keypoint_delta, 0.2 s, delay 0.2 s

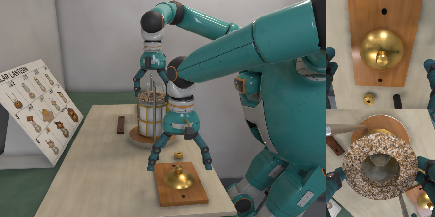R -33 226 834, 0 100 1, 92 0 -38, 97, tips 0 -58 146, 12 56 147, -12 55 147. L 46 334 562, 0 100 0, -99 0 -12, 126, tips 0 73 146, 12 -72 147, -12 -72 147. Base. Camera 403, 0 31 95, 100 -1 0

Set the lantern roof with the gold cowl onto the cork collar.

R499513500515500494487500506t500519501i500484501m500486500 L499540499505499501496500500t500500500i500500500m500500500
